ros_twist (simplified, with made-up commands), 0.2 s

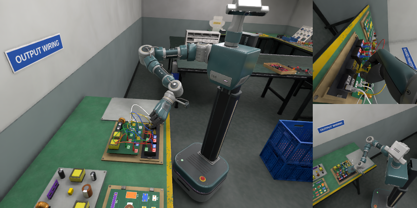R 528 -49 876, 48 -35 -80, 69 72 10, 0, tips 15 35 124, 16 55 126, 6 45 63, -10 43 56, -22 41 51. Base. Camera 942 457 1425, -55 -64 -54, -78 62 5

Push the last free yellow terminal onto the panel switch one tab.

twist: {linear: {x: -0.022, y: 0.022, z: -0.029}, angular: {x: 0.00, y: 0.00, z: 0.00}}
gripper: {position: 0.000}
thumb: {thumb_x: 0.000, thumb_y: 0.000, thumb_z: 0.000}
index: {index_x: 0.000, index_y: 0.000, index_z: 0.000}
middle: {middle_x: 0.000, middle_y: 0.000, middle_z: 0.000}
ring: {ring_x: 0.000, ring_y: 0.000, ring_z: 0.000}
little: {little_x: 0.000, little_y: 0.000, little_z: 0.000}
cmd_vel: {linear: {x: 0.000, y: 0.000}, angular: {z: 0.00}}
